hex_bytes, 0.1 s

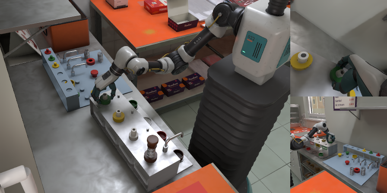R -119 899 976, 1 100 0, -91 0 -41, 44, tips 14 18 124, 24 76 125, 6 76 125, -10 40 59, -21 40 53. Base. Camera 1834, 5 67 74, 100 -7 0

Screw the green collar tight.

800800800815810A78B3F8008008008008008008007F4800800800800800800800800800800
